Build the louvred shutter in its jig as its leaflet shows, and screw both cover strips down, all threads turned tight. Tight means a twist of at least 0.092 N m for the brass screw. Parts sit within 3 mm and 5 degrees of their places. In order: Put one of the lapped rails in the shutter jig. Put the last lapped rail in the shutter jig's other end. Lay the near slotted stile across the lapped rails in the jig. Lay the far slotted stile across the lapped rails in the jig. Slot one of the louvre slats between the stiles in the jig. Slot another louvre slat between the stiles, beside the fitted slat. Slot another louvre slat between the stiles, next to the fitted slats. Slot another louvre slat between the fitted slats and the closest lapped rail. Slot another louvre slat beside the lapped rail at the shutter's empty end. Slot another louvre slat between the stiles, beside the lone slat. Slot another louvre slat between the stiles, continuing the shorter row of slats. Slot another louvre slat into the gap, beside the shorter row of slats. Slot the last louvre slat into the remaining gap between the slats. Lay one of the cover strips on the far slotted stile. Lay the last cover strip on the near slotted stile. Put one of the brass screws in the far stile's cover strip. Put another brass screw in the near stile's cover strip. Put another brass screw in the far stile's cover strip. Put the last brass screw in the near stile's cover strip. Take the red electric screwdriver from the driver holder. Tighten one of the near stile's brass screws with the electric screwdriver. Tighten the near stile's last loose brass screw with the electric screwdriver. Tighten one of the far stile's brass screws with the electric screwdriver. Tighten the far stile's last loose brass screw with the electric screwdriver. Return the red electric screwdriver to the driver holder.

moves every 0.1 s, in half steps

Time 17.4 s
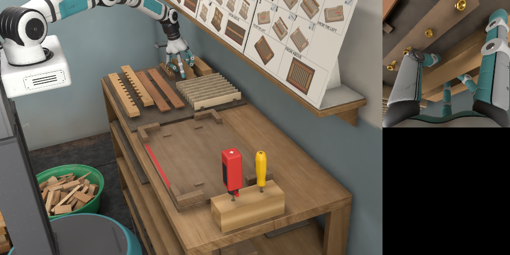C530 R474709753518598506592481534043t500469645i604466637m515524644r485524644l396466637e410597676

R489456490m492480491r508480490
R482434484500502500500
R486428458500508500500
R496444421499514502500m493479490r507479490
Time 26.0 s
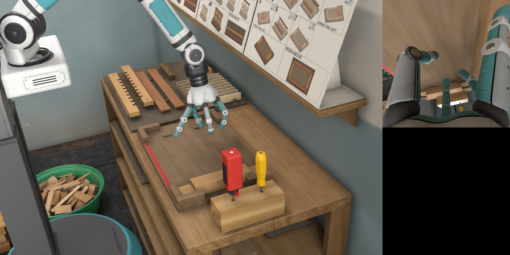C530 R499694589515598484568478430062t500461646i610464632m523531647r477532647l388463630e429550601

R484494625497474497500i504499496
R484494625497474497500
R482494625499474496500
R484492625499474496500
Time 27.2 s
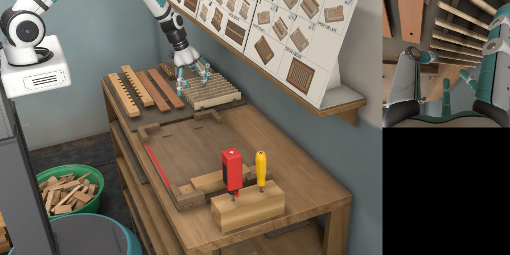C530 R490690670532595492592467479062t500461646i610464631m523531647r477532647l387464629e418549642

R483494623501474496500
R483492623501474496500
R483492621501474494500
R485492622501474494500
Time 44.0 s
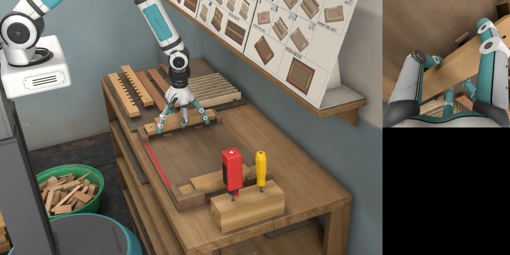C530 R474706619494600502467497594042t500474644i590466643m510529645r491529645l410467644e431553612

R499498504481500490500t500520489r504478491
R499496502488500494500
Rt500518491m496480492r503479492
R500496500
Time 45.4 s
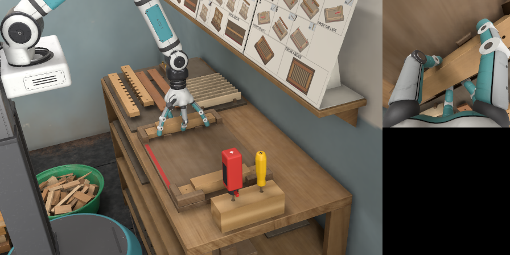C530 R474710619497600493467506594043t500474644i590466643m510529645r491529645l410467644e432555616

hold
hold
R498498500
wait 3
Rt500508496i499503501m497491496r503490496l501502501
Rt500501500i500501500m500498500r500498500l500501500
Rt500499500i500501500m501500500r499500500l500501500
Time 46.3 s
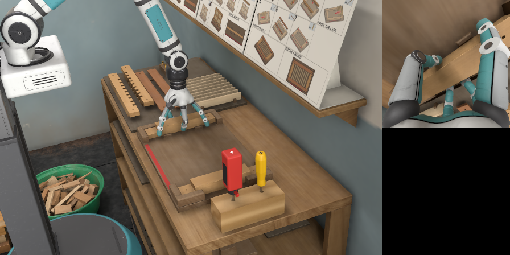C530 R474710619497600493467506594044t500472645i590466643m510530645r491530645l410467644e432555616

Ri500501500m501500500r499500500l500501500
Rt500500499m501500500r499501500
Rt500500499m501501500r499501500
Rt500496500i502500499m503503500r496504500l498500499
Rt500491501i510500496m508504501r491506501l488499493
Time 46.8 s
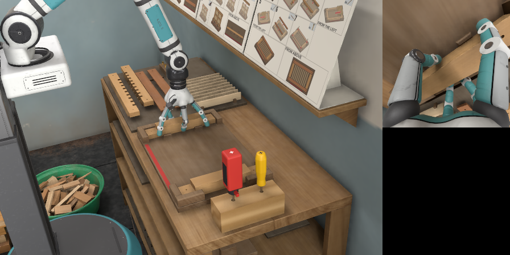C530 R474710619497600493467506594048t500470645i590466643m512531645r490531645l410467644e432555616

Rt500490502i516499492m509502501r487505502l487500493
Rt500494501i517500490m508500501r487503502l478497485
R500500498i517499487r487501502
Ri510498492m503499500r489501501l490497492
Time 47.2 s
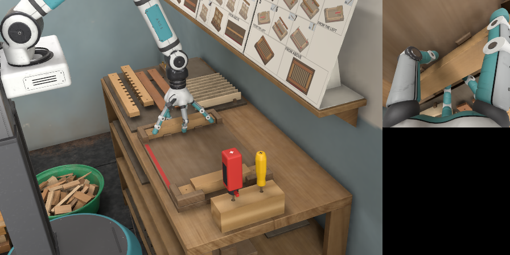C530 R474709619497600493467505594062t500461646i608465633m521532646r479533646l390464632e432555616

R500496498i505498496r490501501
R500486498
R495468503500502500500r497500501
R485442514500510500500r505499500
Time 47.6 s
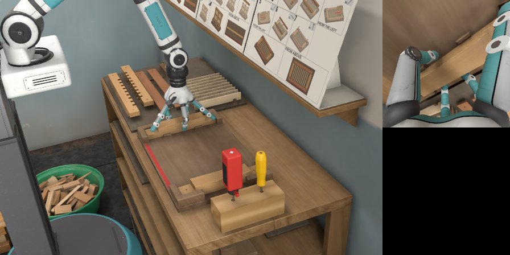C530 R474706620498600493468505594066t500461646i613464629m523531646r470534647l387463629e430552616

R467434534500522500500r507498500
R443452565501540498500
R422476588504554499500
R414488598504560499500
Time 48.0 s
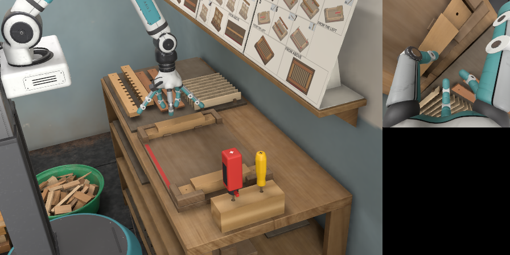C530 R463697632497600495494505600062t500461646i613464629m523531646r476532647l387463629e421543622

R414490598504562499500
R412488598504562499500
R412488598504562499500
R412488598503562497500
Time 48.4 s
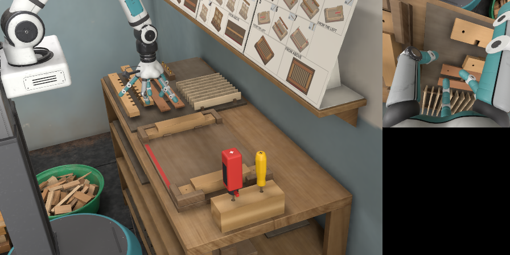C530 R444694654497600498539503592062t500461646i613464629m523532646r477532647l387463629e411538634

R412490598501562498500
R412490598502562500500
R414490598504562499500
R414490598503562497500
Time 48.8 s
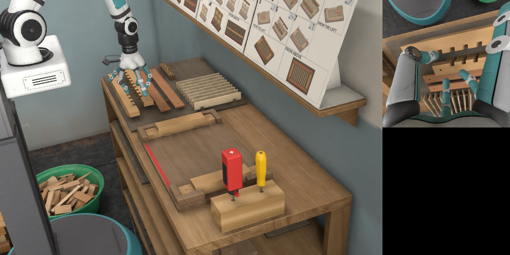C530 R426692675499600499576501566062t500461646i613464629m523531646r477532647l387463629e399536646

R418502591501556498500
R435530573502544500500
R456548551502532500500
R479546525
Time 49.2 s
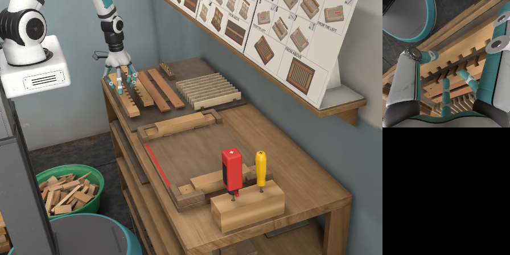C530 R412697691501600499593499537062t500461646i613464629m523532646r477532647l387463629e391541658

R494532508502506501500
hold
R499502496
hold
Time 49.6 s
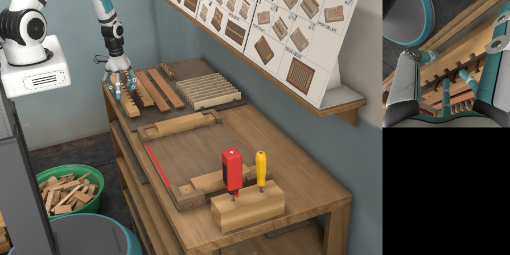C530 R411702692500600500594500534062t500461646i613464629m523532646r477532647l387463629e393544661

hold
R500506500t500502500m499498500r502498500
R500514498t500500501m500499500r501499500
R497522497500498500500t500507498i498500502m496494498r505494498l502501502
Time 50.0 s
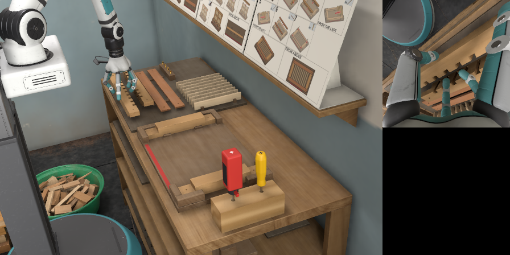C530 R411703692500600500594500534060t500462646i613464629m522531646r478531647l387463629e393545662

R497524497t500500501i500499500m500499500r501499500l501500500
R500520498t500502500i500500499m499499500r501499500
R500512498t500510497i499501501m495493498r505493498l502501502
Rt500501500i500500499m500500501r500500501l499500499
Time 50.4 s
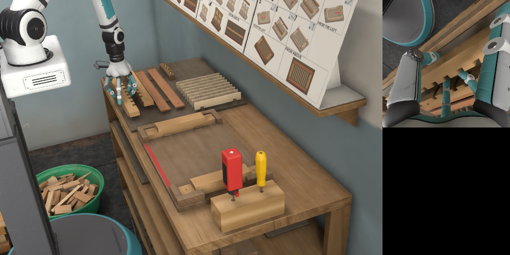C530 R411708692500600500594500535052t500466646i611464631m520528646r480528646l388463630e395548664

Rt500504499i501500499m498498499r502497499l500500501
Rt500495502m502503501r498503501l499500499
Rm501502501
Rt500499501i504499496m500500501r500500501
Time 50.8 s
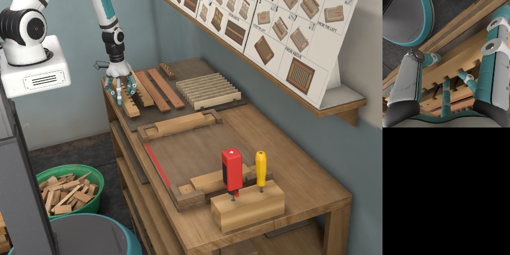C530 R411708692500600500594500535051t500467646i609465633m520528646r480527646l388464630e395548664

Rt500504501m498497501r503496501
Rm495493500r505493500
Rt500505500m497496500r503496500
Rt500506500m500499500r500499500
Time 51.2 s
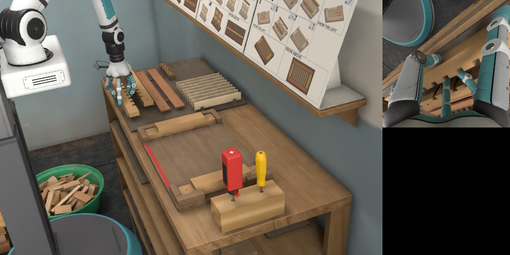C530 R411708692500600500594500535043t500470647i609465633m517524647r483524647l388464629e395548664

Rt500509496i503499497m496494497r504494497l501500501
Rt500519490i500500499m490486492r510485492l504501504
Rt500526483i497501502m485478486r515478486l506502505
R500496498t500525485i495501504m487480488r514479487l506502505
R500484498t500526485i496501503m488479488r513478487l506502505
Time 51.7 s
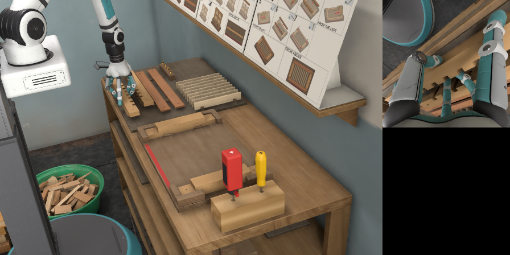C530 R411708692500600500594500535038t500473646i604467637m514523645r486523646l393465634e395549664

R499466496t500528484i497501502m489478488r512477487l506502505
R502440489t500528483m489478487l506502504
R509422475r510477487l506502504
R525432439i502499499m490478488l506502504
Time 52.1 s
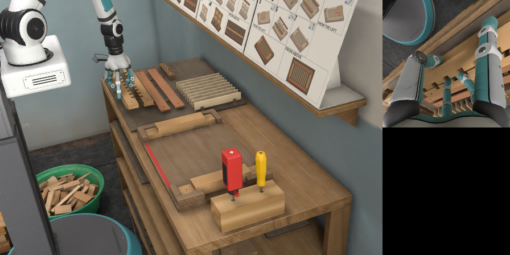C530 R412697690500600500594500535037t500473646i597468642m513523645r487523646l400467639e392540657

R539460403t500527484m491478488r509477487l507502504
R549482382
R552490377
R551492375m492478489r508477488l505502502
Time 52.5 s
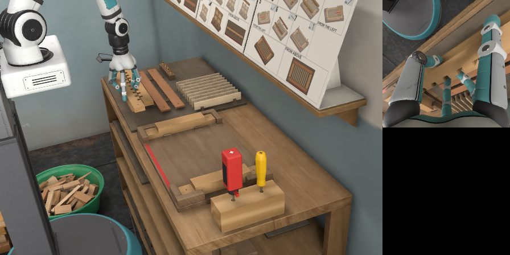C530 R422692667500600501594500535037t500473646i600467640m514523645r487523646l406469643e397533643

R549492374
R551494373i499501500l504502502
R551494373
R551494375i498501501m493478488r507476487
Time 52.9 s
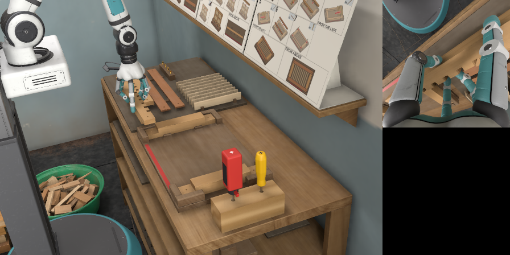C530 R433691641500600501594500535037t500473646i598468640m514522646r487523646l410470644e405531627

R551494375i495502503r506476488
R551494373i494502504m493478489
R553492373
R553492375
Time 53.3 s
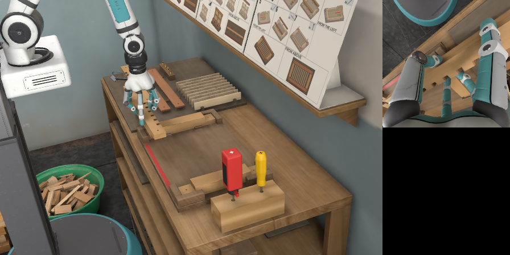C530 R444690615500600501594500535037t500473646i594469643m514522646r487523646l410470645e410531610

R553494375t500526484i499501500m494478489r505476488
R551494373
R553494373
R553494375t500527484i497502501m495477489
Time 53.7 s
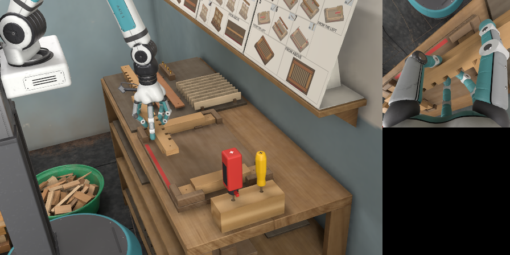C530 R455689589500600501594500535037t500473646i593469643m514522646r486522646l410470645e413534595

R550500380t500528484i496502502r505475488
R542520400
R532542425
R519544457
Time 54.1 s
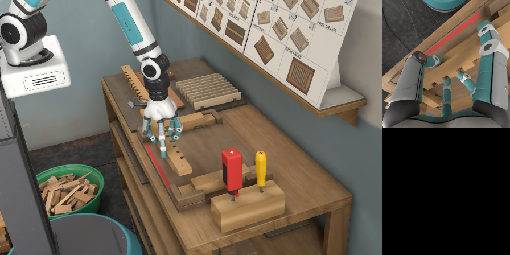C530 R463694567500600501594500535037t500473646i591469644m514522646r486522646l410470644e418541583

R509534484t500527484m496477489r504475488
R500516498
hold
Rm497478489r503476488
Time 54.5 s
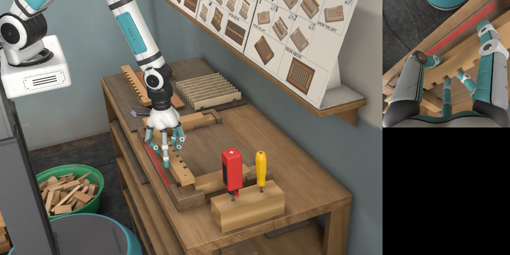C530 R465699565500600500594500535037t500473646i591469644m514522646r486522646l410470644e421545581

hold
hold
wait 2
R499496502m498477490r502475489
hold
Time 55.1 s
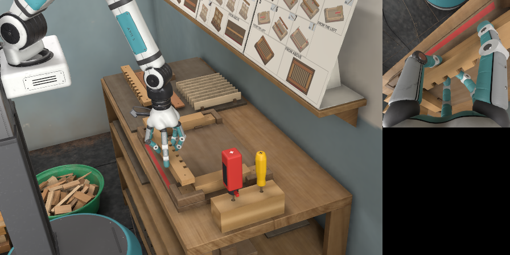C530 R465698565500600500594500535037t500473646i591469644m514522646r486522646l410470644e421545581

hold
hold
R498498499
R497502497500502498500
R497506497498502499500m499477490r501475489
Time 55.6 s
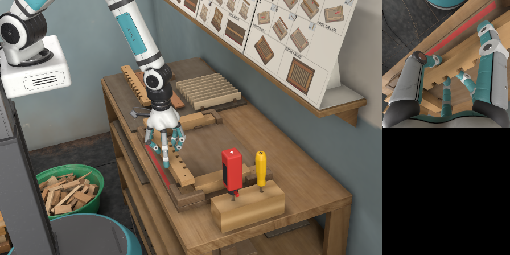C530 R464699565501600500594499534037t500473646i591469644m514522646r486522646l410470644e421545581

R497508497498500499500
R498508499
R498508500
R497506503m500477490r500475489
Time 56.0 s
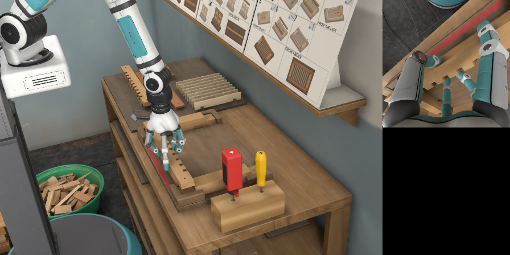C530 R464702565501600499594499534037t500473646i590469644m515522646r486522646l410469644e423547580

R497502505
R495502505
R497504503502500500500
R498508500
